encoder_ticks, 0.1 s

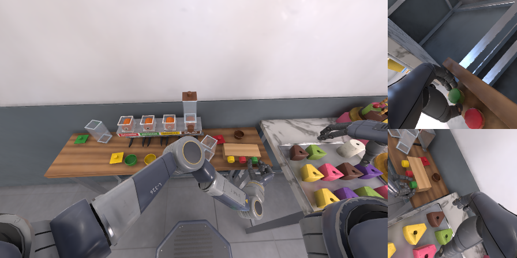R joints 104 67 -48 102 91 -99 -42, 320 -486 1053, 9 -15 -99, 87 50 0, 96, tips 15 -12 123, 21 106 124, 4 106 125, -13 107 122, -28 104 102. L joints -45 71 -125 59 1 -66 23, 393 -308 831, 100 -5 -8, 8 94 34, 34, tips 15 -23 124, 24 -70 125, 6 -72 125, -10 -40 67, -21 -39 59. Torso joints 560. Base. Camera 110 -7 1418, 65 -3 -76, -4 -100 0
3232,2814,1497,3207,3088,917,1568,96,15,-12,123,21,106,124,4,106,125,-13,107,122,-28,104,102,1534,2854,626,2716,2056,1302,2312,34,15,-23,124,24,-70,125,6,-72,125,-10,-40,67,-21,-39,59,560,0,0,2048

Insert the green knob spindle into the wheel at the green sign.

3232,2814,1497,3207,3088,917,1569,96,15,-12,123,21,106,124,4,106,125,-13,107,122,-28,104,102,1535,2854,626,2714,2055,1305,2312,27,15,-27,124,24,-65,125,6,-68,125,-10,-40,66,-21,-39,59,560,0,0,2048
